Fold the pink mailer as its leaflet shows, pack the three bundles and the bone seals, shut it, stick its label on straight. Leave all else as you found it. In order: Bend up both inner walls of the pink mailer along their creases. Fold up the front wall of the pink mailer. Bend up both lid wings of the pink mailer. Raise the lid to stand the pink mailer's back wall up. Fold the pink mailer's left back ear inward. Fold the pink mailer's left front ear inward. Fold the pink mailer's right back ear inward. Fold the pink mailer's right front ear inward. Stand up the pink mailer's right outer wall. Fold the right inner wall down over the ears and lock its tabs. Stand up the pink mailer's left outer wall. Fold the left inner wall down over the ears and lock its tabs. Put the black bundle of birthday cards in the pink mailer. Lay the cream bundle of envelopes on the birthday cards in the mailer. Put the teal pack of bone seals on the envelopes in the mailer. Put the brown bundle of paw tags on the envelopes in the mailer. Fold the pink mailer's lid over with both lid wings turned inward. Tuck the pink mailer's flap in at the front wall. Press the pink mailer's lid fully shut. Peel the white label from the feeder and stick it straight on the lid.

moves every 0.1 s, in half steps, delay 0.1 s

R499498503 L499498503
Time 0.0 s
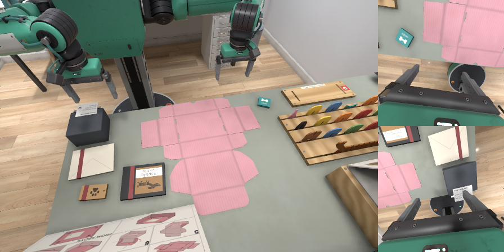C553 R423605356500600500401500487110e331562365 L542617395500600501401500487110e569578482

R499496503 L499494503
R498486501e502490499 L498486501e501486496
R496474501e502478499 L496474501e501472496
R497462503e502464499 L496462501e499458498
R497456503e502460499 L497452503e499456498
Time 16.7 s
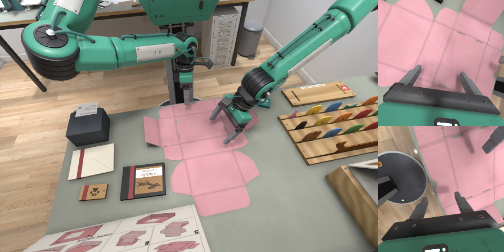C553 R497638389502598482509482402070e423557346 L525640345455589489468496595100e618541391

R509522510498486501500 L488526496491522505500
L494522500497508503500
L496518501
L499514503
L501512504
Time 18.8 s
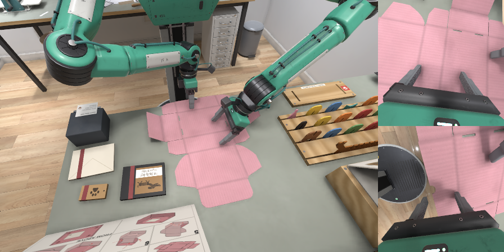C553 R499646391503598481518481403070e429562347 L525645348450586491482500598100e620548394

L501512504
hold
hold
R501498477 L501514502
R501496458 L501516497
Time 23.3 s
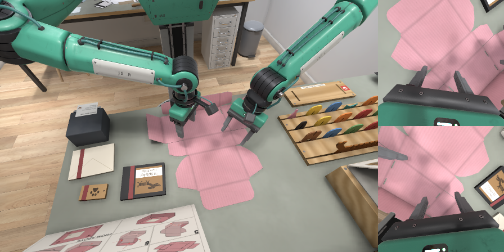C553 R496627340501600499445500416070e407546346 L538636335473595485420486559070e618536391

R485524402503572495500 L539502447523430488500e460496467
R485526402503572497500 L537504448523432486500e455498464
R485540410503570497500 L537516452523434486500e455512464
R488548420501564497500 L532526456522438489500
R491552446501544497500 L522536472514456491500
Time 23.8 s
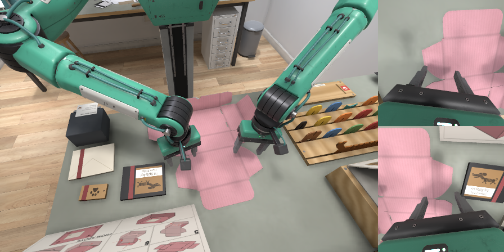C553 R492636315504600502406505466070e408551347 L548639321491599495400491499070e609535384

R497542472499524498500 L512536485507476496500
R500534494 L505532496503490497500
R501524502497502499500 L503524501
hold
R498504501 L499510503
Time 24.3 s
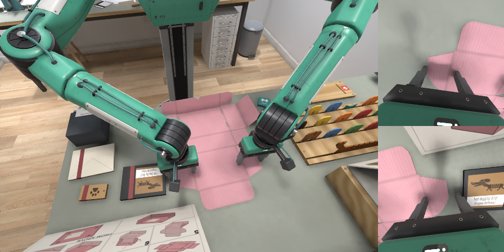C553 R491646309506600501402506482070e411558348 L551646318495600499402495482070e603541380

R500500500
hold
hold
hold
R503484501 L499492503e503496503
R504472499 L501480502e505490503
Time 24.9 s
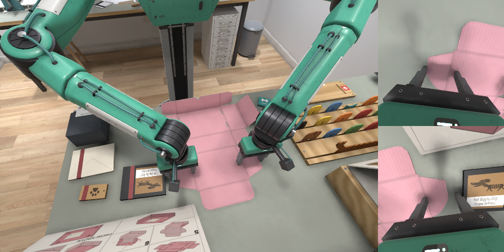C553 R491646309506600501402506482070e411559348 L551646318496600499402496482070e602541380

R513482489500498500500 L506482498499498503500e506490504
R520504483500494500500 L510498499499496503500
R516514486 L507506496
R506516494 L504514501
R499512498 L498512501
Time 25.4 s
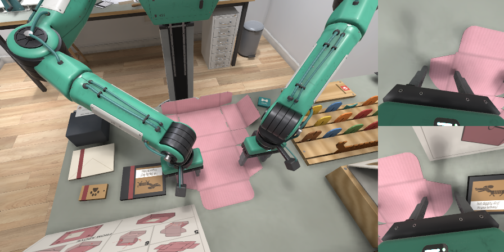C553 R495645306506600502402506480070e415558347 L552645317494600499402494480070e604540381

R497510503 L499510503
R497508503 L499508503
hold
hold
R515508508 L482506497
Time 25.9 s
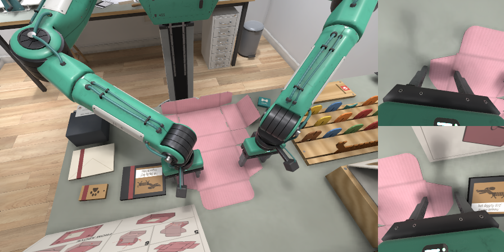C553 R495646305505600501402506479069e416559347 L552646317495600499402495480070e603541380

R531506511 L468504494
R531504511 L466502494
R521502508 L478500497
R521496508501500496500 L478494497499502504500
R521490508500500500500 L479488499498502501506
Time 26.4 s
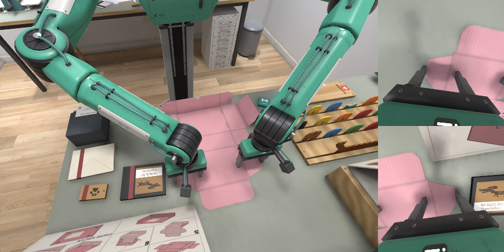C553 R496646306503600501402503480073e418559347 L550647316498600500402498479073e600542379

R522484510498498507507 L479482499500500494500
R523478511498498513500 L477478499502500487500
R525476513496498514500 L473480501504502486500e452482476
R523484511497500509500e540486495 L475484500503502489500e461488479
R504500507501500496500 L492498503499502504500e503504503
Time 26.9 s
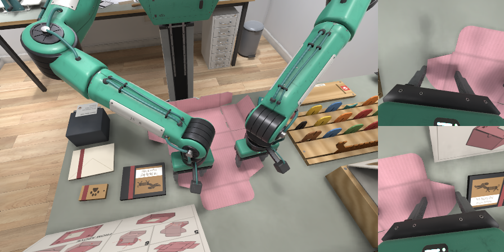C553 R497643306489599497403488480073e425556346 L550643316511599503403512480073e594537375

R486514502506500479500 L511512507494502521500e545520523
R484522501508498472500 L515520508493500530500e556530528
R488518502505500475500 L510516505495498525500
R506504504503500484500 L494504500497500516500
R515502508502500493500 L483500499
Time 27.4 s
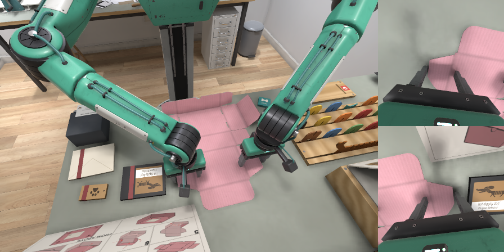C553 R495646306504600501402504480070e417558347 L552646317496600499402496480069e602540379

R516496505 L485498499
hold
hold
hold
L485488501
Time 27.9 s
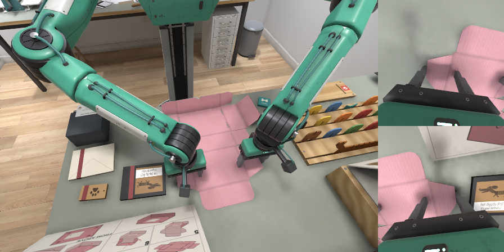C553 R496646306504600501402505480072e417559347 L551646316496600499402496480071e602541379

L481478500
L477470499
L474470498
L470470497
L468472498499500504482
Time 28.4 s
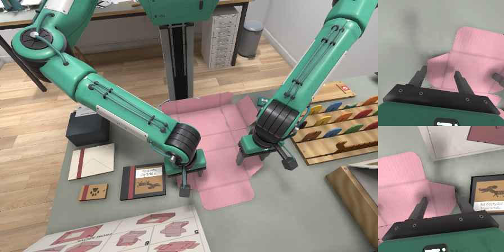C553 R496646306504600501402504480072e417559347 L549640316496600499402496480072e601538379

L474476498499500509500e497494499
L485480501496500514475e510496505
L487480498496500518500
L479482499495500523496
L472492497495500523500
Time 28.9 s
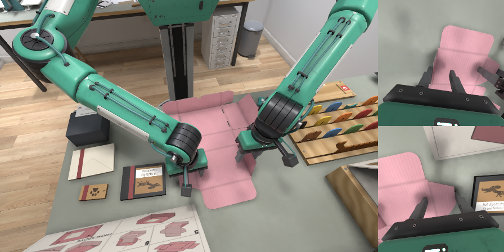C553 R497646306505600502402506480070e418559347 L543635315486599497403486480040e603536380

L470502497500502519500
L485512499519504506500
L503516501538508494488
L525516506549508482500
L537512511549506477472
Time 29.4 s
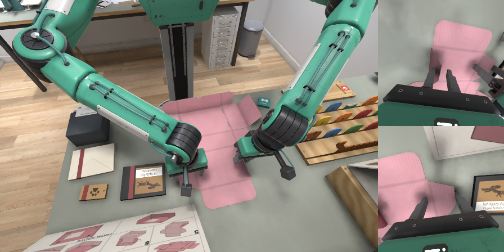C553 R497646306505600501402506480070e418559347 L540636314479597509404481480028e600543379

L529504511534504482500
L513500508
hold
R508496504
R512490504
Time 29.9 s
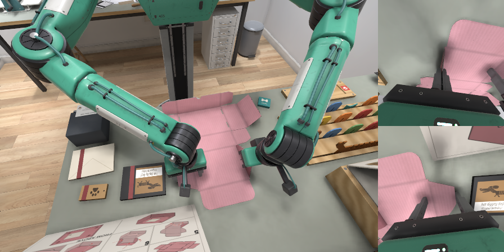C553 R497646306505600501402505480071e417559347 L546637315491594532402497480001e589547374

R516480505 L496504506501500504500
R521472506 L499504504499500517500e511512507
R523470507 L502504506496500533500
R526472508 L506504506493500542500
R527474510501500496482 L508506506492500545500
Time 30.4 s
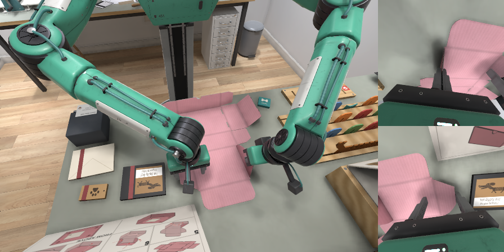C553 R498641306504600501402504480072e418557346 L547638315482594530403488480001e593547376

R521476508501500491500 L508506506492500547500
R513476506502500487483 L508506506492500545500
R512480504504500482500 L508506506492500540500
R519484506505498477496 L508506506494500534500e513540521
R528494510503498478500 L504504505496500520500
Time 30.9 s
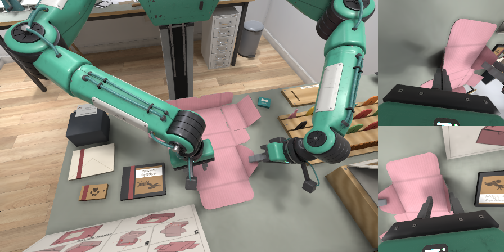C553 R503635307512599503403513480044e416556346 L550639316448582524415450483001e606558385

R530502509504500480500e501518504
R524506509504500486500
R512504504502500493500 L499500503
R496500501501500496500
R480500498500500494500
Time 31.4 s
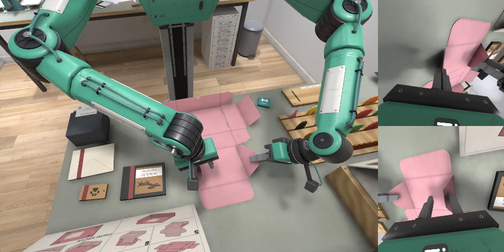C553 R509635309527596506406527480040e415559347 L550639316440577522420442484001e608561387

R469502495500500494500
R465504495501500497510
R466506494499500509500
R470504497494498521520
R473480513489490531500
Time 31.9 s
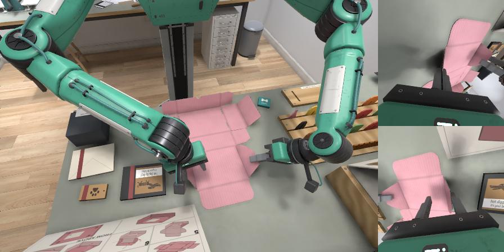C553 R502637307525597505405526480060e410560348 L550639316440577522420443484001e608561387

R475456533484476535500e515444487
R485460564480456523500e495446491
R498480591480438509460
R506500608479428501460
R512504608480426498460
